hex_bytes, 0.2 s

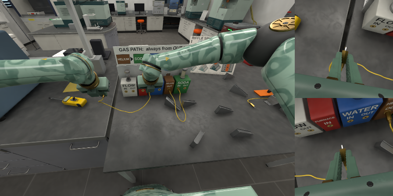R 10 357 409, -3 91 42, 100 -1 9, 11. L -222 338 360, -4 91 42, 100 0 9, 11. Base. Camera 494, 0 71 70, 100 0 0

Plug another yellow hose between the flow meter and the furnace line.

8A26C698E7F97E27E9FFF85E7E68F17E97ED7F6FFF800800800
